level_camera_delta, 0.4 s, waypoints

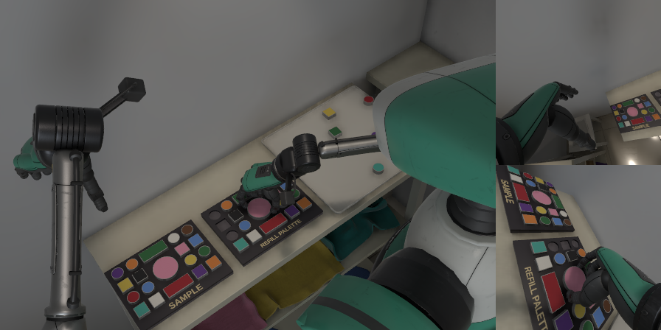R -50 1069 769, -1 100 0, -97 -1 25, 34, tips 15 14 124, 15 80 125, 7 45 63, -10 43 56, -22 41 51. L -294 627 506, 0 100 0, 74 0 -67, 96, tips 15 12 123, 21 -106 124, 4 -106 125, -13 -107 122, -28 -104 102. Base. Camera 1096, -5 77 64, 100 7 0

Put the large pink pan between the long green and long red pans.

R500493500500500500505t500496500i500504500m500500500r500500500l501500500 L500500500 B500500500
